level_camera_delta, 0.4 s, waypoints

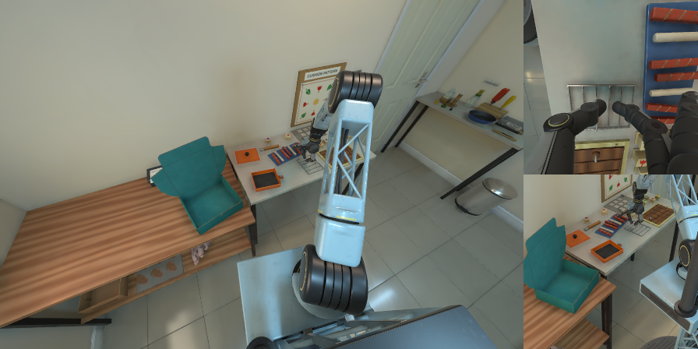R 302 842 851, -5 99 11, -41 -12 90, 9, tips 0 -20 175, 30 119 162, 0 12 176, -30 119 162. Camera 918, 0 77 64, 100 0 0

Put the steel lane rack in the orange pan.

R502522505500500500506t500499501i500504497m500506501r500504497
